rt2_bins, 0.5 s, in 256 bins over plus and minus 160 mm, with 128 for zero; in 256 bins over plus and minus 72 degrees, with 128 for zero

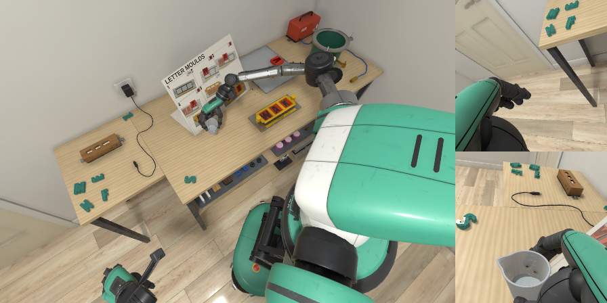R 497 -292 896, -21 39 -90, 85 53 3, 38, tips 15 20 124, 24 73 125, 6 74 125, -10 43 56, -22 42 51. L 469 332 971, 0 1 -100, -100 0 0, 96, tips 15 12 123, 21 -106 124, 4 -106 125, -13 -107 122, -28 -104 102. Base. Camera 210 215 1713, 19 -44 -88, -93 -37 -1

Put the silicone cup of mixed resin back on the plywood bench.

0 188 214 120 136 134 117 193 128 128 128 128 128 128 128 128 128 128 128 128 128 128 128 128 128 128 128 128 128 0 128 128 128 128 128 128 128 128 128 128 128 128 128 128 128 128 128 128
